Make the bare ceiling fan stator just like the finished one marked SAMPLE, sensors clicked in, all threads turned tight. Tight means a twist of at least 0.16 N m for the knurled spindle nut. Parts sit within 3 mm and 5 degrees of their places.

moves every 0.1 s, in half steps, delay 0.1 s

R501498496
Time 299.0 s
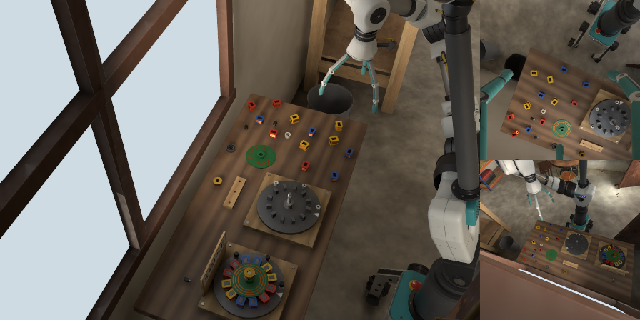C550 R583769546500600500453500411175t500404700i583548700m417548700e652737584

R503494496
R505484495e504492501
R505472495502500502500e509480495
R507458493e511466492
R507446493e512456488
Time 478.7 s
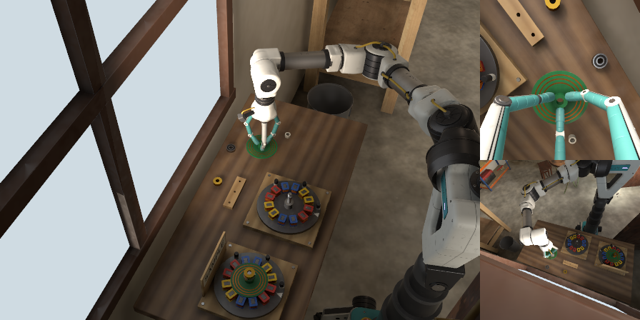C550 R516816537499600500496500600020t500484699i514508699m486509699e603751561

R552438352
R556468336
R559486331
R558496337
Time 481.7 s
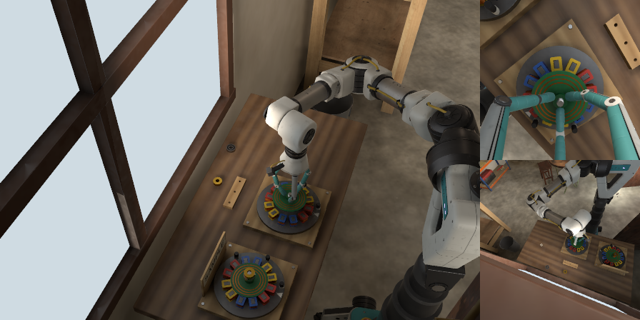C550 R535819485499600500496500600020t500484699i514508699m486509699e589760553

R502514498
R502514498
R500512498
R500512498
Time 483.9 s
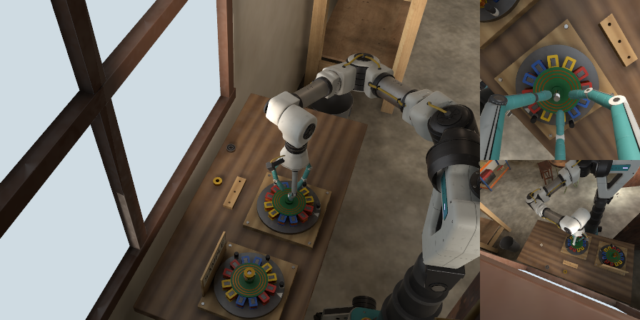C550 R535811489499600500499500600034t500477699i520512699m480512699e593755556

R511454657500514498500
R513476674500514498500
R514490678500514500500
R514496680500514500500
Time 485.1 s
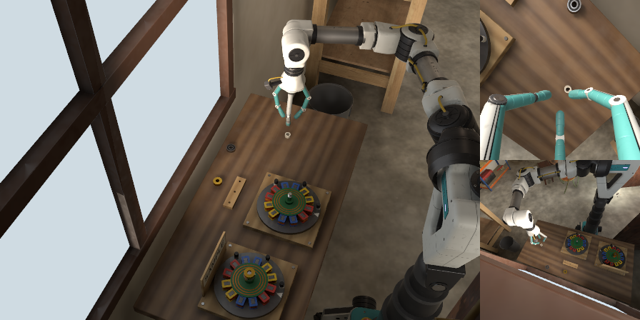C550 R539814561500600499519501598035t500477699i521512699m479512699e628742566

R503586510502504500500
R502566500
R503542496
hold
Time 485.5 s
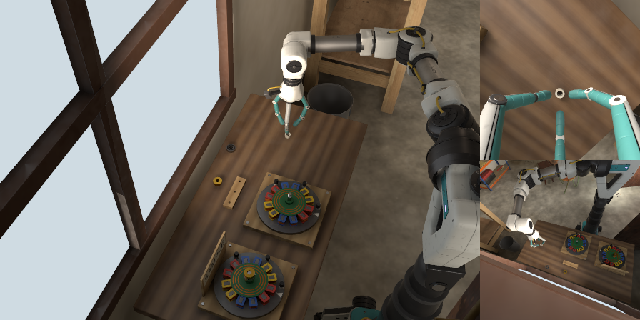C550 R539828564501600500521500598035t500477699i521512699m479512699e627744566

R502506498
hold
hold
hold
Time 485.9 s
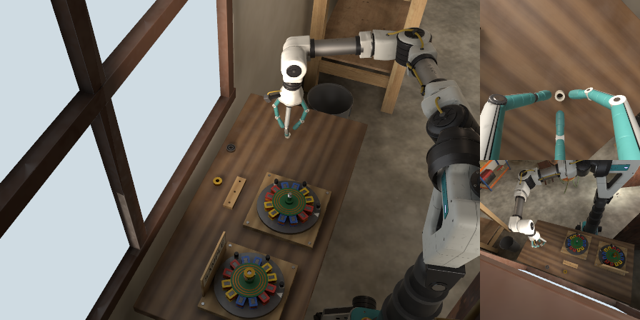C550 R539830564500600500522500598035t500477699i521512699m479512699e627745566

R502510498t500501500i497498499m503498499
R503524496500502502500t500505499i492495498m508495498
R505534497t500501500i498499500m502499500
R505536497t500498501i503502501m497501501
R502526498t500497501
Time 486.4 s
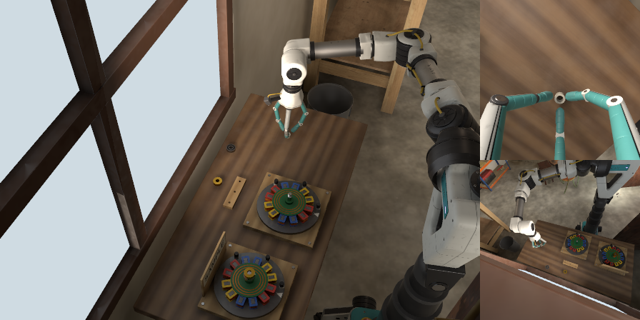C550 R539834564500600500522500597029t500478699i517510699m483510699e627745566

hold
hold
hold
hold
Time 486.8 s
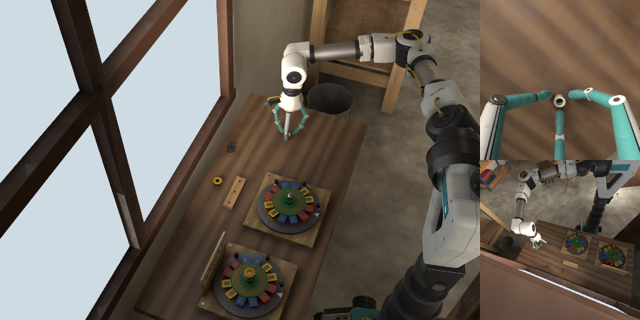C550 R539836564500600500522500597034t500477699i520512699m480511699e627746565

R503498496t500503500i498499500m502499500
R503500496502500500500t500505500i496498500m504498500
hold
Rt500505500i496498500m504498500
Rt500505500i496498500m504498500
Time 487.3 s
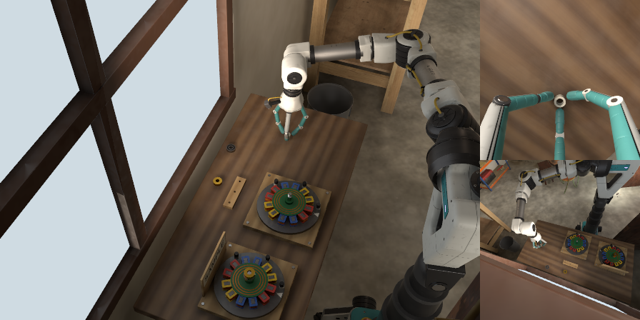C550 R539836564500600500522500597025t500482699i517510699m483509699e627746565

Rt500505500i496498500m504498500
Rt500505500i496497500m504498500
Rt500505500i496497500m504498500
Rt500502499i497498499m503498499
Rt500506498i492495497m508495497
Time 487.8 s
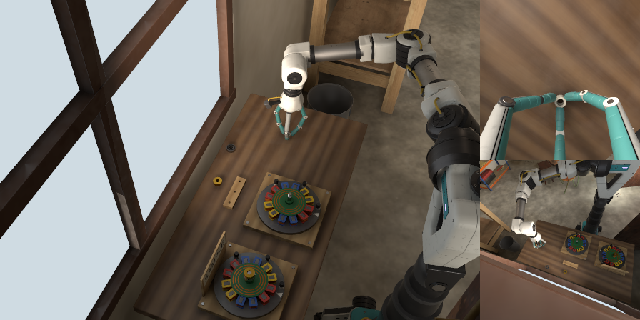C550 R539836564500600500522500597016t500487699i513508700m487507699e627746565

Rt500509496i488493495m512493495
R503496494
R502478484
R499456467500504500500
R495440426500510500500
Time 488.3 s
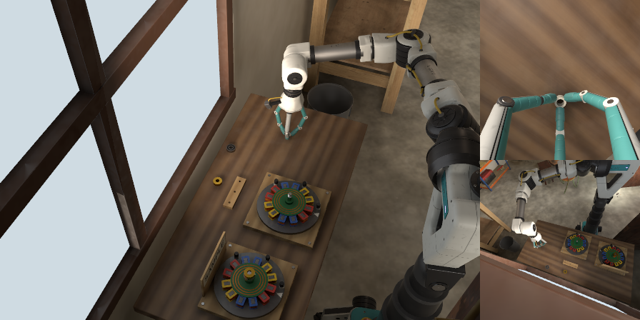C550 R539835562500600500523500597015t500488699i512508699m488507699e628745566

R493436386500518500500e484496500
R492440349500522500500e468504497
R490446331500526500500e456512496
R490450323500528498500e440524493
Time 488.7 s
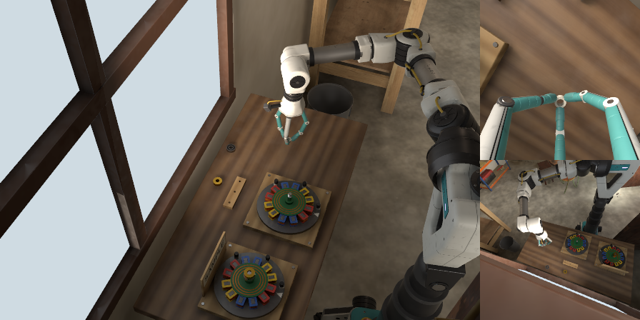C550 R538826543499600501532500595015t500488699i512508699m488507699e624745565

R490454319498528500500e425530487
R490452319498528500500
R490454319500528500500
R491456327500526500500
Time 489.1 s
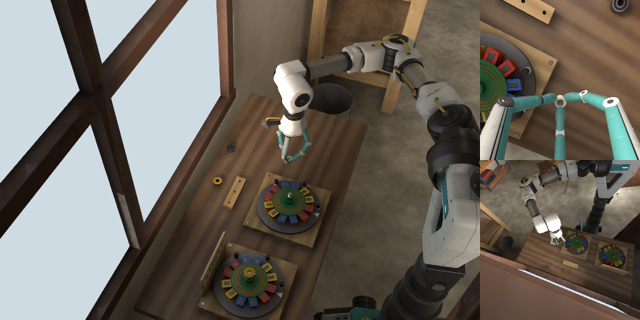C550 R537820520500600500544500590015t500488699i512508699m488507699e615749564

R491460339500524500500
R492466359500520500500
R495472380500518500500
R498482407
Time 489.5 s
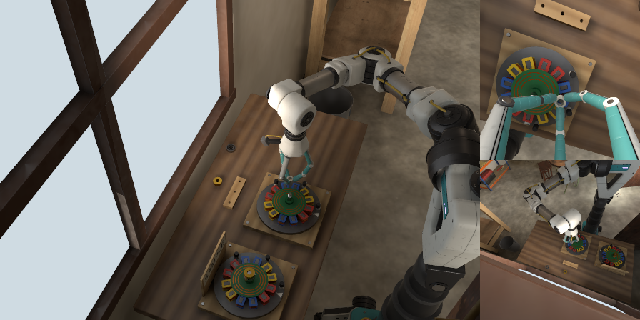C550 R535814494500600501556499583015t500488699i512508699m488507699e595757557

R498490431498506500500
R500496458
hold
R501498490
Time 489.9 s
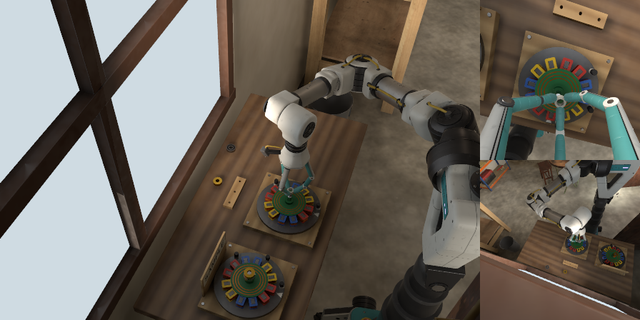C550 R535813485500600500558500581015t500488699i512508699m488507699e589759553

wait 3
R500498498
R498500498
R499504496
R499508496
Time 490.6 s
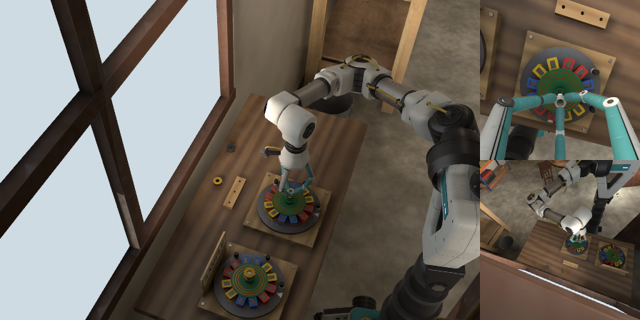C550 R535813485500600500558500581015t500488699i512508699m488507699e588759553

R501512496
R500512498
R502514498
R502514498
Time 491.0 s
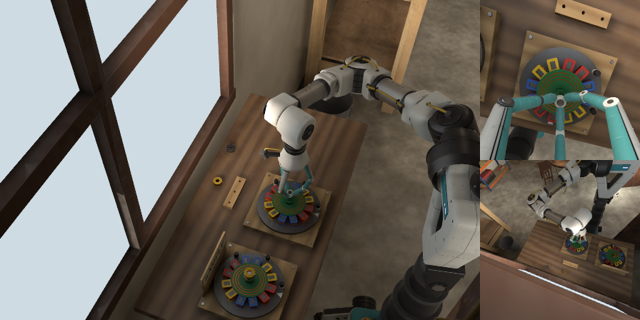C550 R534815485500600500558500582015t500488699i512508699m488507699e588760553

R503514496
R503514496
R500514498
R500514498
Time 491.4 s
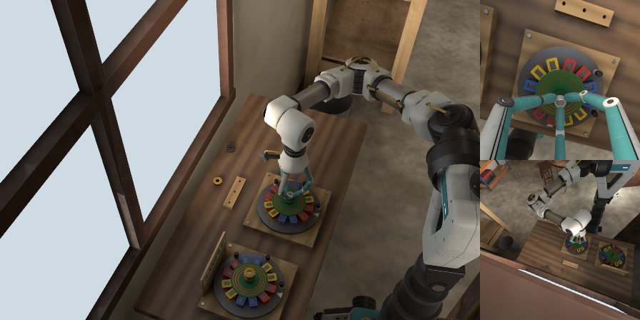C550 R535817485500600500558500581015t500488699i512508699m488507699e589761553

R500516498
R501514496
R503514496t500507498i489493495m511492495
R502512498
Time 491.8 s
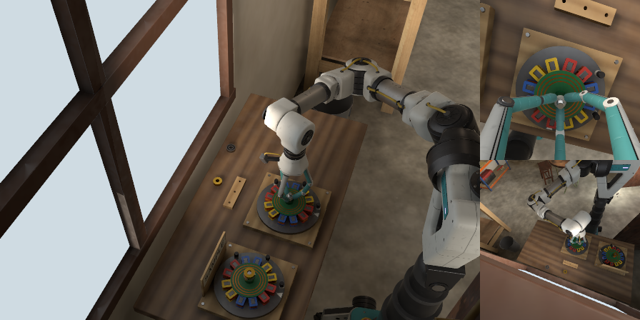C550 R535820485500600500558500581015t500488699i512508699m488507699e589762553

hold
R500502498
hold
hold
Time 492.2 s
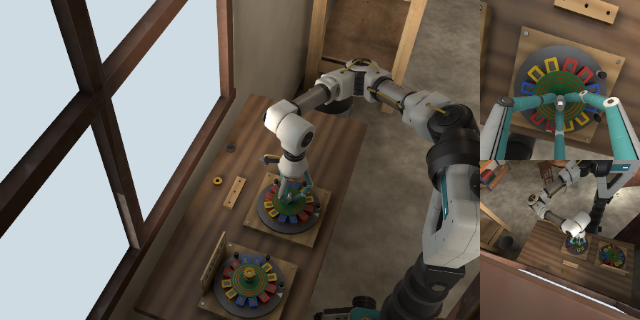C550 R535821485500600500558500581015t500487699i511507699m487507699e590762553

hold
R501498496t500506498i492495497m509495497
R501500496t500502499i497498499m503498499
Rt500499500i501500500m499500500
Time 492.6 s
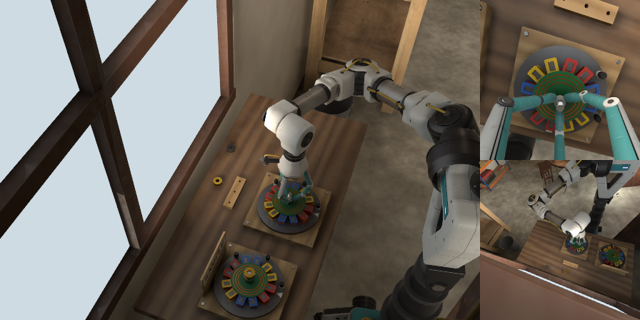C550 R535821485500600500558500581015t500487699i512508699m487507699e590762553

R501498496t500498500i501500500m499500500
R502496498t500498500i502501500m499501500
R500492498t500497500i502501500m498501500
R497476506502496500500t500494500i505502500m495503500
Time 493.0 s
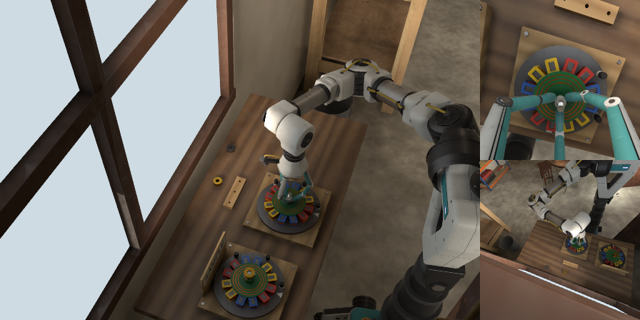C550 R534822485500600500558500582019t500485699i513509699m485508699e590762553

R489462517502486500500t500488500i510505500m491506500
R469460548502462502500t500489500i510505500m491505500
R448472581504436503500m494504500
R427492615505410505500t500497500
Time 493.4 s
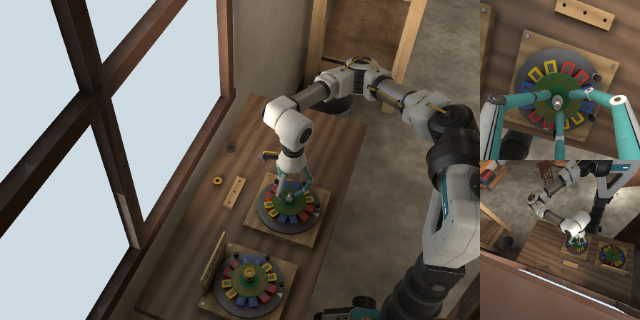C550 R533818487500600501553500585040t500473699i522513699m477513699e589760553

R413508637505392505500
R405518650507382505500
R400522655509378505500
R400524657511376506500
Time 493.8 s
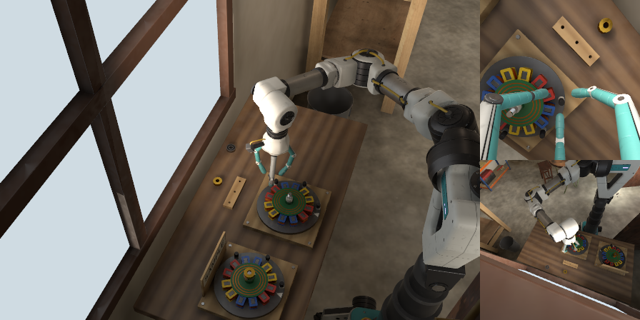C550 R518818509497600502497498600046t500471699i525515699m474515699e594755557

R402526657514376504500
R405526650514380504500
R411526637514388504500
R422526616512404504500
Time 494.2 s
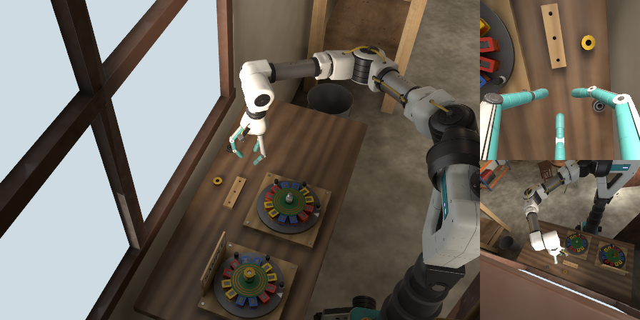C550 R502822532493600504439493579046t500471699i525515699m474515699e592753556

R436524594512424504500
R448526567508450503500
R461526545506472501500
R474520525
